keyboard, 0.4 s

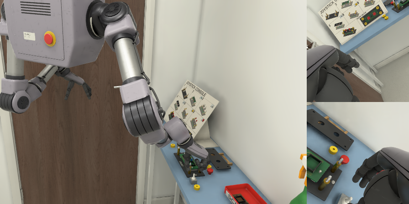R 209 612 927, 0 100 0, 98 0 22, 37, tips 15 21 124, 23 73 126, 5 72 125, -11 40 66, -27 37 59. L -373 466 1306, 0 100 0, -94 0 -34, 96, tips 15 12 123, 26 -105 124, 5 -106 125, -16 -106 122, -40 -102 103. Base. Camera 1484, 2 34 94, 100 -6 0

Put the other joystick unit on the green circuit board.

R> f7 s2
